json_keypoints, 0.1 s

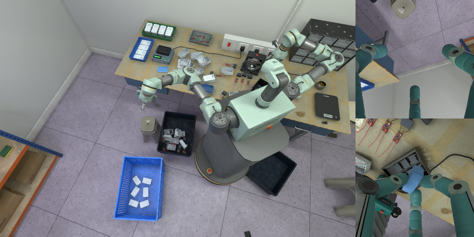R 323 -401 249, 3 3 -100, -59 -80 -5, 18, tips 0 -20 147, 13 9 145, -13 9 145. L 425 519 247, 27 21 -94, -80 60 -9, 88, tips 0 52 147, 45 -26 147, -45 -26 147. Base. Camera -214 543 1275, 39 -15 -91, -41 -91 -2
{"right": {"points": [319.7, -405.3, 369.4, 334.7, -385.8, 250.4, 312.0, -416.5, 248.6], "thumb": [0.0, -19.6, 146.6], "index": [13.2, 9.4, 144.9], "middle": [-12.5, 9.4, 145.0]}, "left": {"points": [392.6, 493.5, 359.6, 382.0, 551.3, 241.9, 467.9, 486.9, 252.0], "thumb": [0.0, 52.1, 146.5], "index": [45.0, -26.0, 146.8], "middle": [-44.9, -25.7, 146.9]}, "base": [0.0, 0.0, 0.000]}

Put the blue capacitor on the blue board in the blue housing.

{"right": {"points": [343.7, -321.5, 363.8, 354.0, -307.8, 244.5, 339.9, -326.5, 243.4], "thumb": [0.0, -13.0, 144.1], "index": [10.5, 5.6, 143.6], "middle": [-10.3, 4.6, 143.0]}, "left": {"points": [392.6, 493.8, 359.6, 381.6, 551.7, 241.7, 468.3, 486.7, 252.0], "thumb": [0.0, 52.4, 147.0], "index": [45.3, -25.6, 146.9], "middle": [-45.2, -25.8, 146.9]}}
